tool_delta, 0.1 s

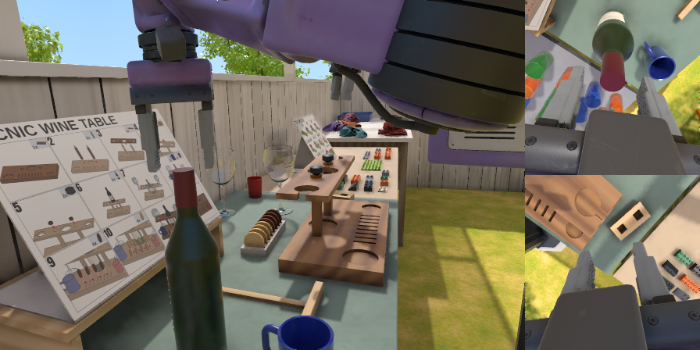R 246 28 1119, -18 98 -10, -47 0 88, 44. L -110 81 442, 0 100 0, 100 0 8, 60. Base. Camera 1153, -1 24 97, 100 5 0

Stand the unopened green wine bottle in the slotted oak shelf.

R501500500 L499501545500500500500 B500500500
